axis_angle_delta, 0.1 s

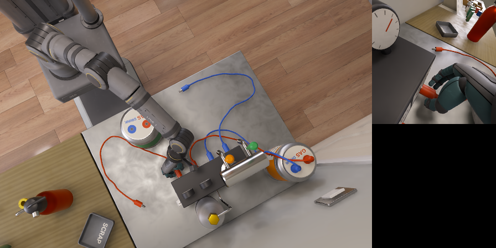R 625 187 69, 38 23 -90, -5 -96 -27, 26, tips 8 21 103, 18 58 105, 4 61 106. Base. Camera 643 215 1146, -15 8 -99, 46 89 0

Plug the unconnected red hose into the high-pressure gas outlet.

position: -0.3 0.0 0.0; rotation: 0.66 -0.75 0.07 0.1; gripper: 3.0; thumb: 0.4 -0.2 0.1; index: -0.1 0.3 0.0; middle: 0.0 0.0 0.0
base: 0.0 0.0 0.0
